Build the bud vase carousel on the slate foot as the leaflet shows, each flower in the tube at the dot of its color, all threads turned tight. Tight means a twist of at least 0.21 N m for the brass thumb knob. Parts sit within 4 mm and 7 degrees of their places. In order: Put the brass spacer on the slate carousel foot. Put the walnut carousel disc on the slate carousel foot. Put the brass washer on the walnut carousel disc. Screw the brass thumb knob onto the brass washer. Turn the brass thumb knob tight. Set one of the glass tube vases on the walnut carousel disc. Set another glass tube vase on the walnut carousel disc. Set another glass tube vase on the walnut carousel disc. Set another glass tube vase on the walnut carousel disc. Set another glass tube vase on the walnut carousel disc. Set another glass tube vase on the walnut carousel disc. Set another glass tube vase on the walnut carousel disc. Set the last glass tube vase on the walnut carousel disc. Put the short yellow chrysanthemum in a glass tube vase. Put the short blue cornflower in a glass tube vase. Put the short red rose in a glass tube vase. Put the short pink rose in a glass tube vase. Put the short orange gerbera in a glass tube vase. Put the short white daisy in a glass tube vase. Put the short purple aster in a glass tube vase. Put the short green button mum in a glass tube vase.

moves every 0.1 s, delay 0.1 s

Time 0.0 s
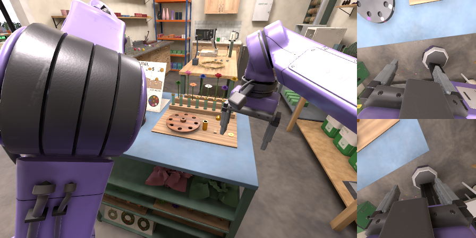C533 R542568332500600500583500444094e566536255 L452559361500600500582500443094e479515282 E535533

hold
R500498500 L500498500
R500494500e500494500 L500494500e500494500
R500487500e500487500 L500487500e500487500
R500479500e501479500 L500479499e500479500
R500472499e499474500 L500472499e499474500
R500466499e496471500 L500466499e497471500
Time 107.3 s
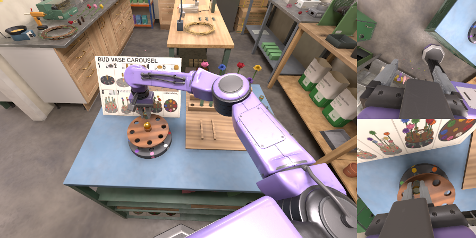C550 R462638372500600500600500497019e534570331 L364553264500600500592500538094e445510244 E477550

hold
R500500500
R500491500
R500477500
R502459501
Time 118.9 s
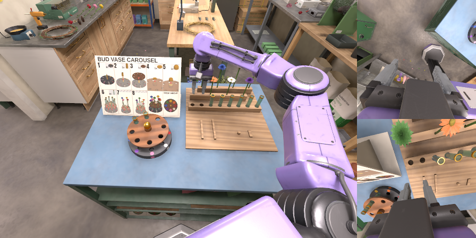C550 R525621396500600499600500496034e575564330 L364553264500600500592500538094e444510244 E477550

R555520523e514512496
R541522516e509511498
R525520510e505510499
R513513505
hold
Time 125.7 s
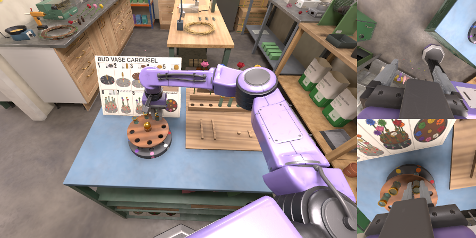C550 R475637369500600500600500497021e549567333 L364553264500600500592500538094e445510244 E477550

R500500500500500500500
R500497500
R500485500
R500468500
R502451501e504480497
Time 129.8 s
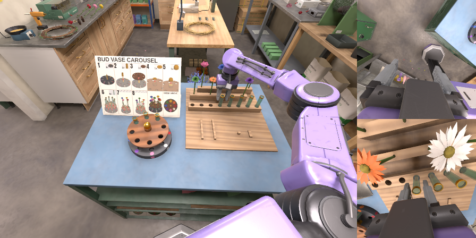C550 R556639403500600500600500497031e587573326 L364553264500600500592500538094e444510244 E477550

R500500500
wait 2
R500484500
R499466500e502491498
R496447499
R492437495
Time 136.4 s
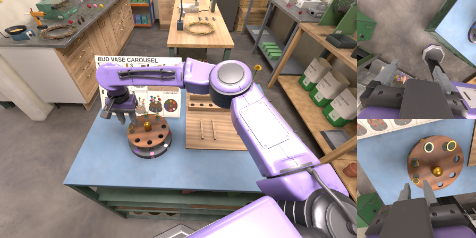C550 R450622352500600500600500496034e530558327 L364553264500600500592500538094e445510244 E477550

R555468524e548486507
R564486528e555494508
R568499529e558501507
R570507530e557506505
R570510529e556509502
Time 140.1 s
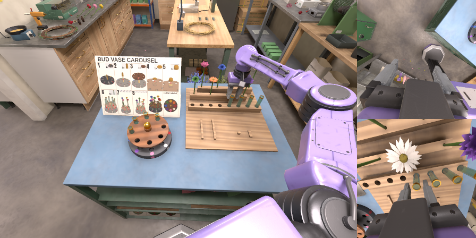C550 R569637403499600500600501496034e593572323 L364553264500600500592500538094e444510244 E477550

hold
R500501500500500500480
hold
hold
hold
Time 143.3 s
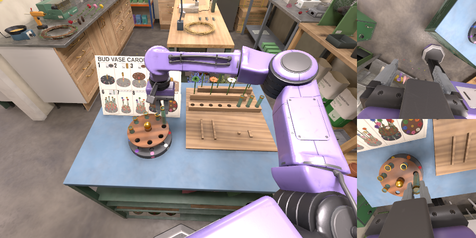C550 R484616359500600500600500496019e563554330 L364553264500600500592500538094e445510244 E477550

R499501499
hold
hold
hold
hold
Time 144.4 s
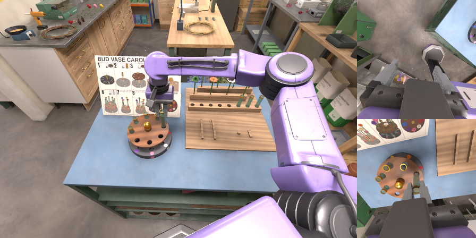C550 R483621358499600499600500496019e562556331 L364553264500600500592500538094e444510244 E477550

R500535499e498519505
R501534500
R501529500
R501524500
R500520499
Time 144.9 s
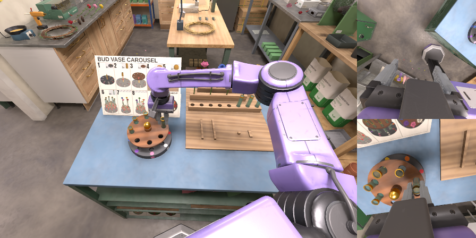C550 R483633358500600499600500496019e561562332 L364553264500600500592500538094e444510244 E477550

R500514500
hold
hold
hold
R500501500500500500515
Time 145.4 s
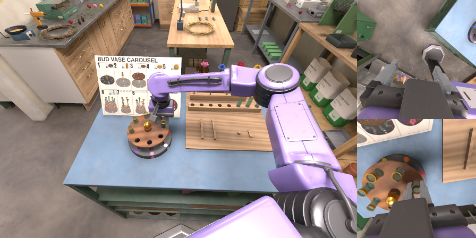C550 R483637358499600499600501496019e561564333 L364553264500600500592500538094e444510244 E477550

hold
hold
hold
R500497499
R500483499
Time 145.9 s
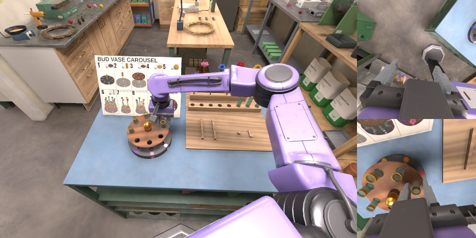C550 R483638358499600499600500496034e561564333 L364553264500600500592500538094e444510244 E477550

R501465500e504486497
R503447502e506479495
R508437504e509475493
R521437509e518475491
R535444515e527479489
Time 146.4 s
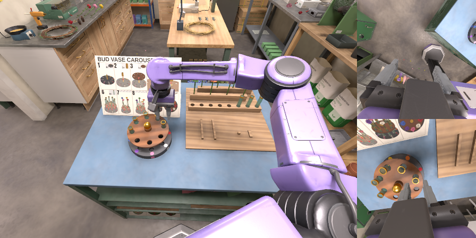C550 R485622359499600499600501496034e563558331 L364553264500600500592500538094e445510244 E477550

R550462521e537489489
R561480526e542499489
R567496529e544508489
R569506530e544514488
R569511531e540516488
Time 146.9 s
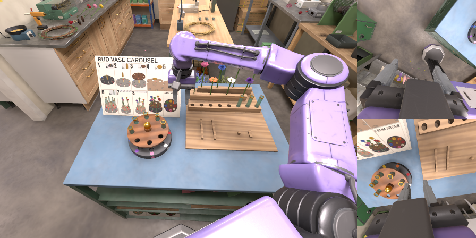C550 R505610368499600499600501496034e576555327 L364553264500600500592500538094e444510244 E477550

R568513530e537517487
R569514530e533516487
R569514530e530517487
R569514530
R569514530501501499500
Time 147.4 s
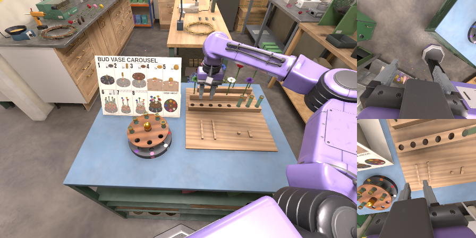C550 R532615380499600499600501496034e591561322 L364553264500600500592500538094e444510244 E477550

R569514530
R569514530
R570513530
R569514530e506511497
R568516530e502513500
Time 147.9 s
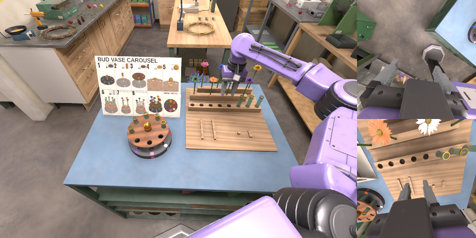C550 R559621392499600499600501496034e598565318 L364553264500600500592500538094e444510244 E477550

R564518528
R551521522
R536522515
R520517509
R509511505
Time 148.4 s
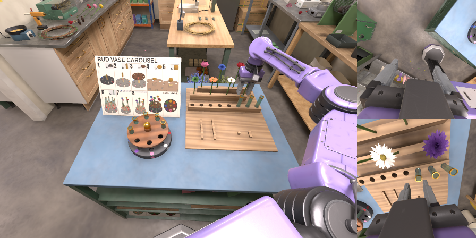C550 R580628401499600499600501496034e597570319 L364553264500600500592500538094e444510244 E477550

R503505502
hold
hold
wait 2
R500509500
R499518500
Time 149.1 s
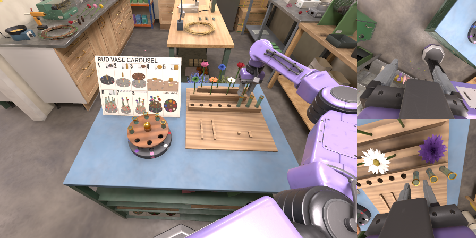C550 R581630402500600500600500496034e597570320 L364553264500600500592500538094e444510244 E477550

R500525500
R500526500
R500518500
R500510500
R500504500501499500500
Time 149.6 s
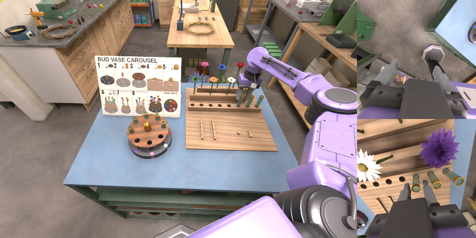C550 R581638402500600499600500496034e596573320 L364553264500600500592500538094e444510244 E477550

R500501500501499500480
hold
R499500500500500500500
hold
hold
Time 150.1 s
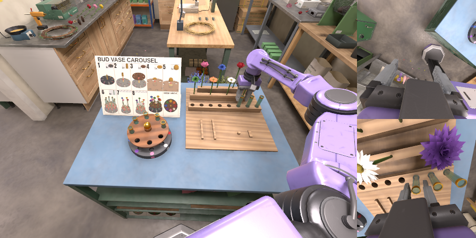C550 R581639402500600500600500496034e597573320 L364553264500600500592500538094e444510244 E477550

hold
hold
hold
R500484500
R500467499
R496449496
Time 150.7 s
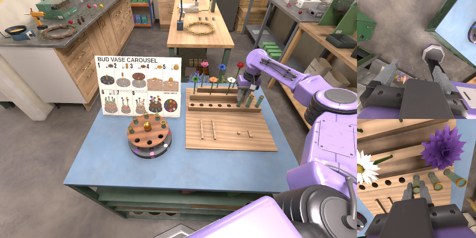C550 R581639402500600500600500496019e596573320 L364553264500600500592500538094e444510244 E477550

R491440491e506484494
R479442481e511485489
R467450472e513488488
R456463463
R450475457
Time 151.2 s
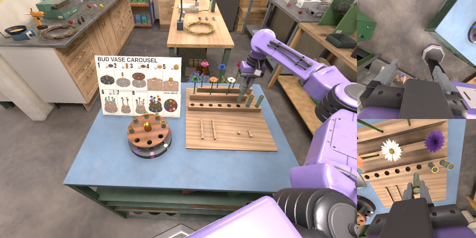C550 R576618398500600501600500496019e600567317 L364553264500600500592500538094e444510244 E477550

R446485454
R444492452
R443497452
R442501452e500497499
R441502453e495497504
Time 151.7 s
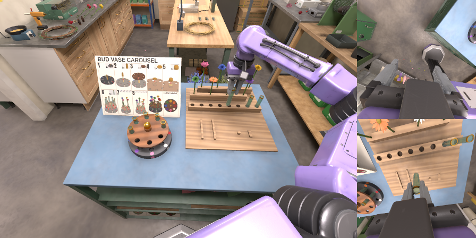C550 R556611381501600501600500496019e604564313 L364553264500600500592500538094e444510244 E477550

R440502455e490495508
R438502458e485493512
R437503460
R435503462
R434503465
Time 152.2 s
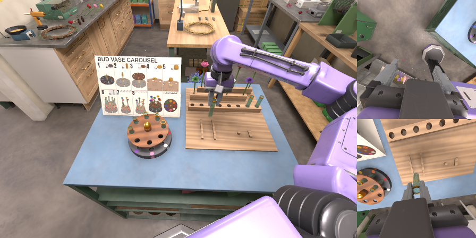C550 R532612364500600501600500496019e600562316 L364553264500600500592500538094e444510244 E477550

R433502468e460484522
R432502471e455485522
R430503473499500501500e449487522
R430503476e444487520
R429503479e440489518
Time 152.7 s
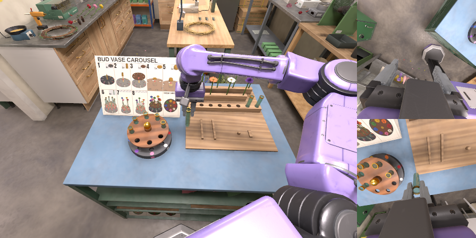C550 R506613352501600500600499496019e585555324 L364553264500600500592500538094e444510244 E477550

R428502481e438490514
R427502482e434493511
R427502483e432496507
R427502483e432500503
R430504484e434503499
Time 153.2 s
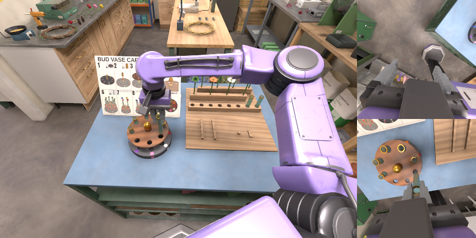C550 R479614344501600500600499496019e560552329 L364553264500600500592500538094e445510244 E477550

R443508487
R458511491
R475510495
hold
R495503499
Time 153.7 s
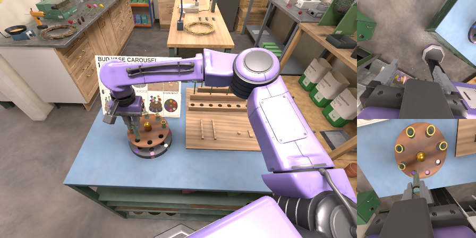C550 R458616340500600500600500496019e541553329 L364553264500600500592500538094e445510244 E477550

hold
hold
hold
hold
hold
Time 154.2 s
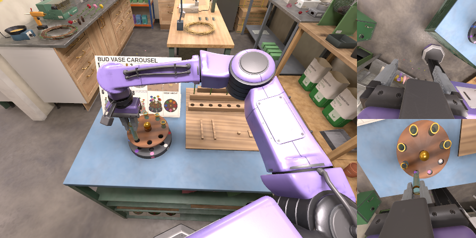C550 R456617339500600500600500496019e539553329 L364553264500600500592500538094e445510244 E477550

hold
R501506501
R501513501500500499500
R501519501
R500523500e498512503
R500529500e499516504
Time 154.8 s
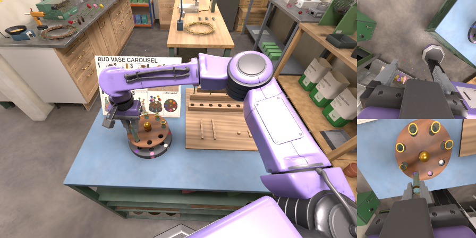C550 R457621340500600500600499496019e539554329 L364553264500600500592500538094e445510244 E477550

R500535500e499520505
R501534500
R501530500
R500524500
R500520500
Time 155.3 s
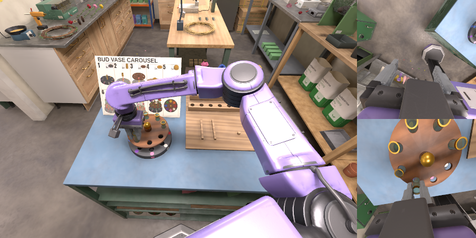C550 R457634340501600500600499496019e538561330 L364553264500600500592500538094e445510244 E477550

R500514500
hold
hold
hold
R500501500500500500515
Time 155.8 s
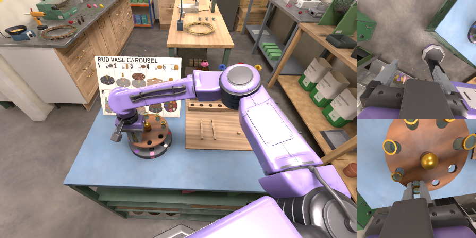C550 R457638340501600500600499496019e537563331 L364553264500600500592500538094e444510244 E477550

hold
R500500500
hold
R501497500
R500483500
R501467500e505486498
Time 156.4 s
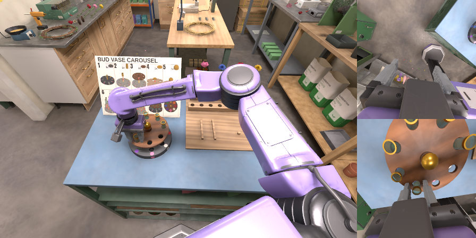C550 R457638340501600500600499496034e537563331 L364553264500600500592500538094e445510244 E477550

R502449501e508477496
R507438502e512472495
R519437508e521470495
R532442513e532473496
R546458520e543482499
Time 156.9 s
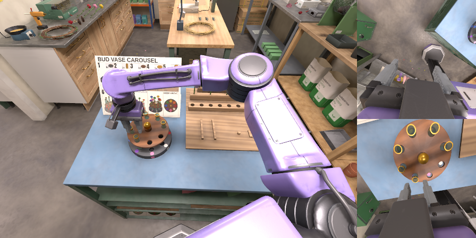C550 R459620341500600500600500496034e541555329 L364553264500600500592500538094e445510244 E477550

R556473525e552491500
R563489529e557500500
R567500530e558507499
R568507530e557512497
R569509530e556514494
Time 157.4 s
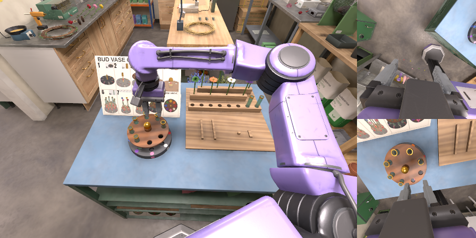C550 R479609350500600500600500496034e560551329 L364553264500600500592500538094e444510244 E477550

R569511530e554515491
R569511530e550516489
R568510531e546516487
R568510530e545516484
R567510530e540516484
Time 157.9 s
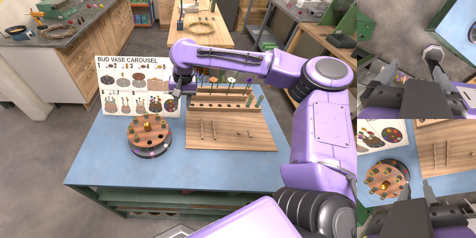C550 R506612362500600500600500496034e581557326 L364553264500600500592500538094e444510244 E477550

R568510530e537516483
R567509530501500500500e533515483
R568509530e530515483
R568509530
R568510530
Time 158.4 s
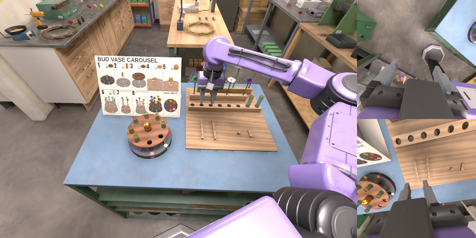C550 R532616374500600500600500496034e596563319 L364553264500600500592500538094e444510244 E477550

R568510530
R567510530
R567509530
R567509530e506508496
R568509530e502508500
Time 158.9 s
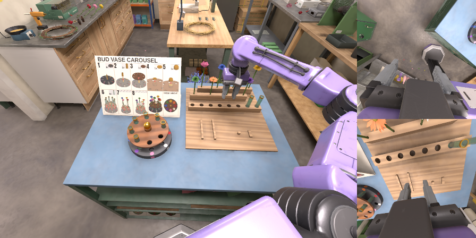C550 R559620386500600500600500496034e603567315 L364553264500600500592500538094e444510244 E477550

R568509530e498508504
R566511530
R562514529
R549518523
R534519516
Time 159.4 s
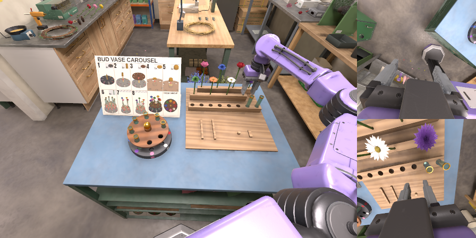C550 R585624398499600499600501496034e602569316 L364553264500600500592500538094e444510244 E477550

R519515509
R508509504
R503504502
hold
hold
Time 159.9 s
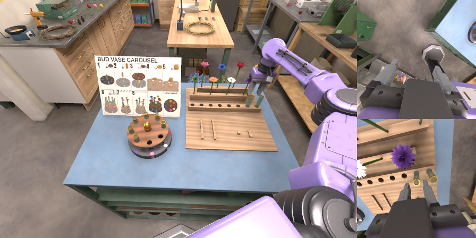C550 R594629402500600500600500496034e599571318 L364553264500600500592500538094e444510244 E477550

hold
hold
R499509500
R499519500
R500526500
R500526500
